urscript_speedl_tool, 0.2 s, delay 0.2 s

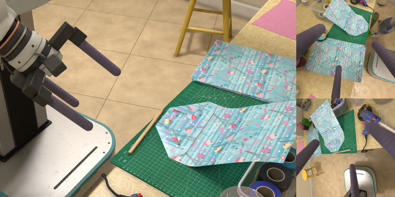R -84 513 617, 71 70 1, -2 5 -100, 116. L 338 500 1121, -21 57 -79, -97 -24 8, 116. Camera 771, 2 64 77, 100 -4 0

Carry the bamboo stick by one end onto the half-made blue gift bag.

speedl(in_tool([-0.013, -0.128, 0.120, 0.06, -0.32, -0.65]), a=5) # right
rq_move(29) # right
speedl(in_tool([0.000, 0.000, 0.000, 0.00, 0.00, 0.00]), a=5) # left
rq_move(0) # left
